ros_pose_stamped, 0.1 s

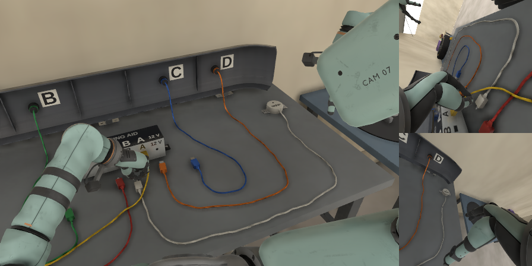R 448 -151 254, 0 0 -100, 84 -54 0, 81, tips 13 -10 103, 18 89 104, 3 90 105. L 518 296 50, 31 4 -95, -13 99 0, 0, tips 13 -35 103, 14 -46 104, 5 -37 62. Camera -77 255 619, 78 -16 -60, -21 -98 -2
right_pose: {position: {x: 0.4479, y: -0.1513, z: 0.2541}, orientation: {x: 0.878, y: 0.479, z: -0.003, w: 0.000}}
right_gripper: {position: 0.0806}
right_thumb: {thumb_x: 0.0126, thumb_y: -0.0103, thumb_z: 0.1033}
right_index: {index_x: 0.0178, index_y: 0.0890, index_z: 0.1043}
right_middle: {middle_x: 0.0034, middle_y: 0.0896, middle_z: 0.1053}
left_pose: {position: {x: 0.5184, y: 0.2963, z: 0.0501}, orientation: {x: -0.064, y: 0.986, z: 0.010, w: 0.156}}
left_gripper: {position: 0.0000}
left_thumb: {thumb_x: 0.0131, thumb_y: -0.0353, thumb_z: 0.1030}
left_index: {index_x: 0.0137, index_y: -0.0462, index_z: 0.1043}
left_middle: {middle_x: 0.0052, middle_y: -0.0370, middle_z: 0.0615}

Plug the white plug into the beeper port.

right_pose: {position: {x: 0.4484, y: -0.1513, z: 0.2539}, orientation: {x: 0.878, y: 0.479, z: -0.003, w: 0.000}}
left_pose: {position: {x: 0.5187, y: 0.2963, z: 0.0463}, orientation: {x: -0.064, y: 0.986, z: 0.010, w: 0.156}}
left_gripper: {position: 0.0003}
left_thumb: {thumb_x: 0.0126, thumb_y: -0.0346, thumb_z: 0.1034}
left_index: {index_x: 0.0136, index_y: -0.0456, index_z: 0.1040}
left_middle: {middle_x: 0.0052, middle_y: -0.0370, middle_z: 0.0619}
